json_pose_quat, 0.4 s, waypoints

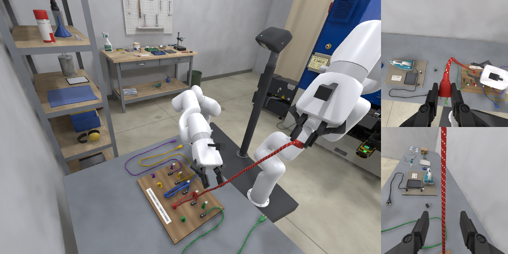R 476 378 352, 19 92 -35, 96 -9 28, 56. L 346 515 611, 56 15 -82, 26 -97 0, 23. Camera 770 698 858, -41 -72 -56, -89 45 8
{"right": {"position": [0.476, 0.378, 0.352], "rotation": [0.289, -0.549, -0.611, -0.491], "gripper": 0.056}, "left": {"position": [0.346, 0.515, 0.611], "rotation": [0.039, -0.945, -0.123, -0.301], "gripper": 0.023}}

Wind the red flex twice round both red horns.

{"right": {"position": [0.475, 0.395, 0.363], "rotation": [0.287, -0.551, -0.610, -0.491]}, "left": {"rotation": [0.039, -0.944, -0.125, -0.302], "gripper": 0.000}}
